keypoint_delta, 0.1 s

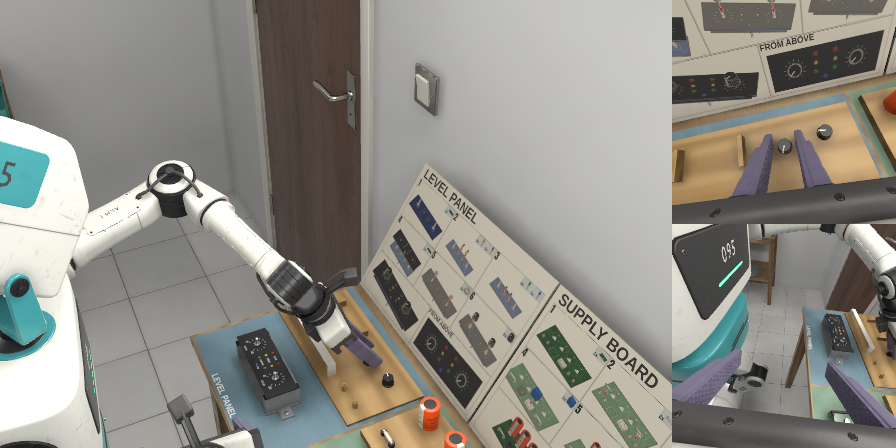R -226 877 705, -30 61 73, 93 0 38, 128. L 41 1028 1028, 53 83 19, 34 0 -94, 32. Camera 1056, -1 58 82, 100 2 0

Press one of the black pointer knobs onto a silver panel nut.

R500500500 L500500500489499530511499469
